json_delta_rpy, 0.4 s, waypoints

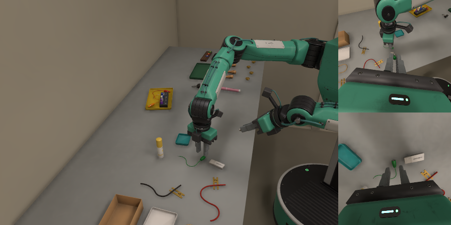R 750 -234 51, 0 0 -100, -24 97 0, 26. L 674 -88 217, 25 -75 -62, -97 -21 -15, 9. Camera 1309 458 832, -43 -71 -55, -83 55 -7

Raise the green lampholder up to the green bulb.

{"right": {"position": {"x": -2.8, "y": -1.5, "z": -36.2}, "rotation": {"roll": -0.1, "pitch": -0.1, "yaw": -0.1}}, "left": {"position": {"x": -0.1, "y": 0.3, "z": 0.1}, "grip": 0.00}}
